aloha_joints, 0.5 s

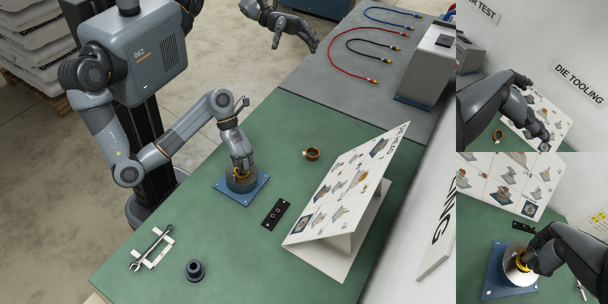R joints 23 17 -57 118 -11 -113 85, 456 -24 102, 2 0 -100, 89 -46 1, 15, tips 11 32 122, 25 61 124, 6 66 124, -14 43 56. L joints 169 20 145 144 -55 -70 -61, 469 229 404, 61 -75 -27, -78 -62 -3, 96, tips 17 13 122, 29 -106 123, 6 -107 125, -18 -107 121. Torso joints 686. Base. Camera 812 -578 918, -39 52 -76, 82 57 -3
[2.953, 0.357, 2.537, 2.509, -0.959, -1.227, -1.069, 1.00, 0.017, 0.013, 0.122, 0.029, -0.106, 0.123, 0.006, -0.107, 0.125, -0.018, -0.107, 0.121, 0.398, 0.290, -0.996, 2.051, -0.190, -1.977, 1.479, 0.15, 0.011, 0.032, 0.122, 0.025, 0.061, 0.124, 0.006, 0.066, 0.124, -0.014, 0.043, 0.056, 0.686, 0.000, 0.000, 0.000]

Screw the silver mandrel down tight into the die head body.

[2.955, 0.355, 2.537, 2.511, -0.959, -1.226, -1.069, 1.00, 0.017, 0.013, 0.122, 0.029, -0.106, 0.124, 0.006, -0.107, 0.125, -0.018, -0.107, 0.121, 0.396, 0.291, -0.995, 2.054, -0.188, -1.982, 1.477, 0.20, 0.010, 0.030, 0.122, 0.025, 0.063, 0.124, 0.006, 0.069, 0.125, -0.013, 0.043, 0.056, 0.686, 0.000, 0.000, 0.000]
